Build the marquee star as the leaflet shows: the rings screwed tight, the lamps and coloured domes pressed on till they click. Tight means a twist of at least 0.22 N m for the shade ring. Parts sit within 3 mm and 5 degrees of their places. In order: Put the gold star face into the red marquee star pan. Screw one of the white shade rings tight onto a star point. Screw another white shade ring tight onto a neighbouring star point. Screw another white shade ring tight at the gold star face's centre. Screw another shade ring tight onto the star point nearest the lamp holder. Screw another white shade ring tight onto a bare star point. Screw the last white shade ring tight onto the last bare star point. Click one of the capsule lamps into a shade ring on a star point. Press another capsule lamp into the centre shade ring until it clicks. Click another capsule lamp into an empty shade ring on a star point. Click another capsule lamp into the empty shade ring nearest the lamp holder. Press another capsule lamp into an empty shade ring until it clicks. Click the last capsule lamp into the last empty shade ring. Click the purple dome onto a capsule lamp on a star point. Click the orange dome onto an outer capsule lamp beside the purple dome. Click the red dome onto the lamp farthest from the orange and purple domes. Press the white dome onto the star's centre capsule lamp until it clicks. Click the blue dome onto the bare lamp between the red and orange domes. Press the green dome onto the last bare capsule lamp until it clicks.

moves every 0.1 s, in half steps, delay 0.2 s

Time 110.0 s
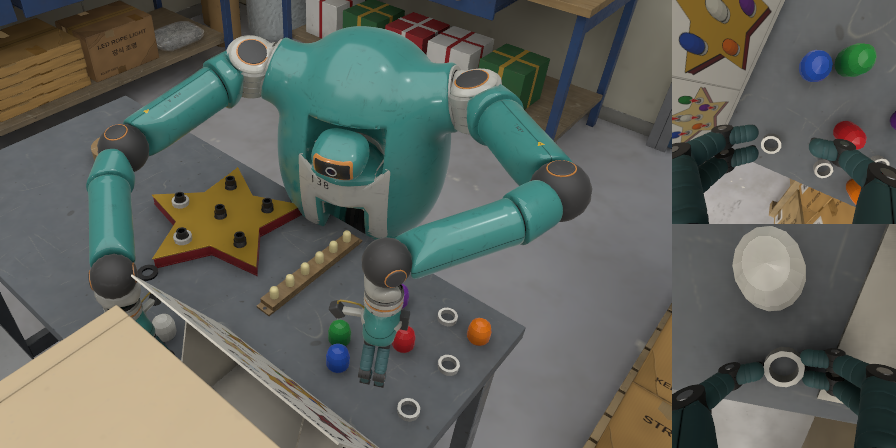C542 R412737419500600500591500458034t500473629i512524630m488525630e401669492 L518715404500600500526500597048t500533629i512468631m488468630e587647433

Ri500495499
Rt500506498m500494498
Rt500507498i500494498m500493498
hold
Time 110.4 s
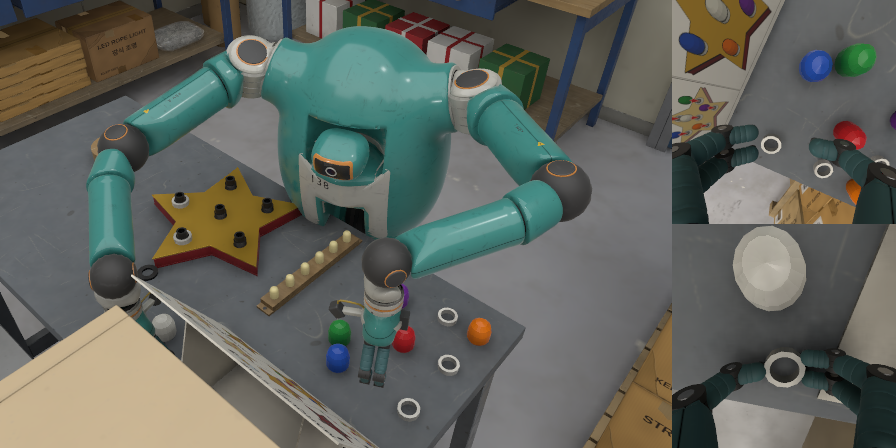C542 R412737419500600500591500458032t500474629i512523630m488524630e401669492 L518715404500600500526500597048t500533629i512468631m488468630e587647433

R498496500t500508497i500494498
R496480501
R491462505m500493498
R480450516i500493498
